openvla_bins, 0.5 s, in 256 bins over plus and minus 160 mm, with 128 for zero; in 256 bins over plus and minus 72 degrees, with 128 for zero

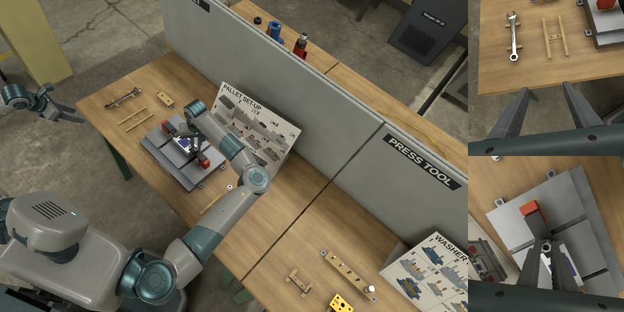R -169 -37 1291, -11 49 86, -98 11 -18, 16. L -677 -174 1248, 29 12 95, 70 65 -29, 60. Base. Camera 1239, 10 -50 -86

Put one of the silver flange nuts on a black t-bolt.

127 132 134 126 138 146 0 128 128 128 128 128 128 119 128 128 128
